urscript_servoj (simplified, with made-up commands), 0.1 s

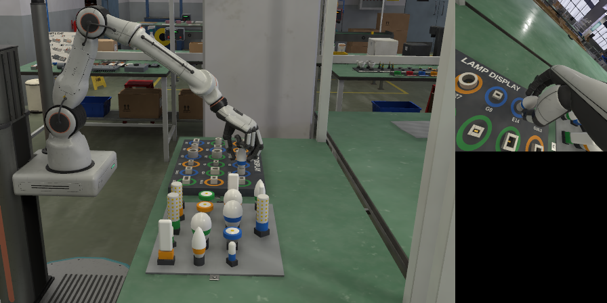R joints 1 15 110 -14 22 5, 683 0 93, 0 -1 -100, 100 -8 0, 39, tips 21 37 177, 33 96 178, 9 97 178, -14 57 94, -30 56 84. Torso joints 418. Base. Camera 678 -1632 662, -3 95 -32, 100 3 1
servoj([0.0163, 0.2560, 1.9146, -0.2373, 0.3837, 0.0798])
rq_move(183)
set_thumb([0.021, 0.037, 0.177])
set_index([0.033, 0.096, 0.178])
set_middle([0.009, 0.097, 0.178])
set_ring([-0.014, 0.057, 0.094])
set_little([-0.030, 0.056, 0.084])
set_torso([0.418])
set_base([0.000, 0.000, 0.0000])

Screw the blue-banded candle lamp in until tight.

servoj([0.0545, 0.2616, 1.9047, 0.0738, 0.3919, -0.3417])
rq_move(182)
set_thumb([0.021, 0.036, 0.176])
set_base([0.000, 0.000, 0.0004])
